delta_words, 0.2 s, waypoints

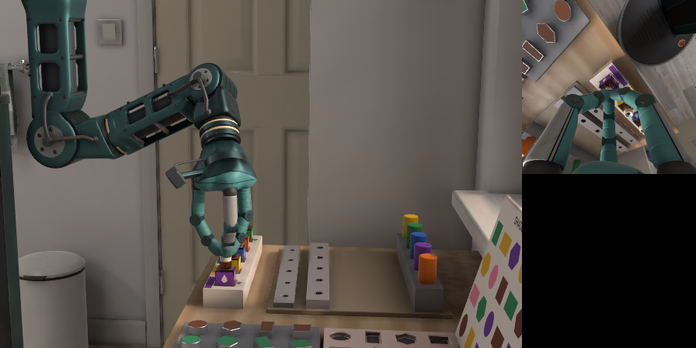R -54 335 1140, 2 100 -1, -26 1 97, 1, tips 0 -7 152, 9 5 152, -8 5 153. Base. Camera 422, 0 19 98, 100 0 0

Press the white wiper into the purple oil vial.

R down 4 tipleft 1 open 1t500514492i483490489m518490488 B500500500
